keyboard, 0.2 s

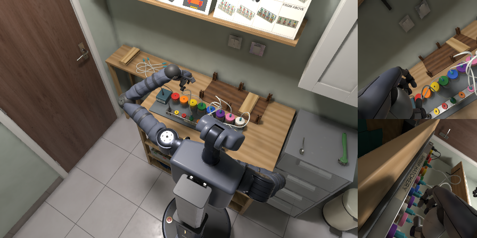R 237 1257 788, 61 16 78, -79 -2 62, 12, tips 15 29 106, 17 66 108, 7 45 65, -10 42 57, -22 41 52. L 15 977 922, 0 100 0, -50 0 -86, 15, tips 17 -26 106, 17 -69 107, 7 -44 74, -10 -40 66, -21 -39 59. Base. Camera 2204, -2 81 58, 100 3 0

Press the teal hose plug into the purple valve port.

R> d9 r16 s31 k1 q9 z3 index 0 -1 0 middle 0 0 3 ring 1 -1 2 little 0 0 2 L> x1
